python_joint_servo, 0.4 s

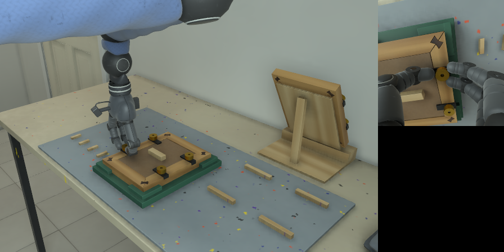R joints 95 29 -110 111 -72 -3 94, 676 -81 62, 1 0 -100, 23 97 0, 21, tips 0 -23 159, 15 20 160, -15 21 160. Torso joints 720. Base. Camera 154 -921 614, 61 66 -44, 73 -68 -1
arm.servo_j([1.651, 0.501, -1.914, 1.935, -1.264, -0.052, 1.648])
arm.gripper.move(0.021)
arm.move_thumb(0.000, -0.023, 0.159)
arm.move_index(0.015, 0.020, 0.160)
arm.move_middle(-0.015, 0.021, 0.160)
torso.move(0.720)
base.move(0.000, 0.000, 0.000)

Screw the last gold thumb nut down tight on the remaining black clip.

arm.servo_j([1.702, 0.484, -1.983, 1.938, -1.205, -0.028, 0.855])
arm.gripper.move(0.022)
arm.move_index(0.015, 0.021, 0.160)
torso.move(0.719)
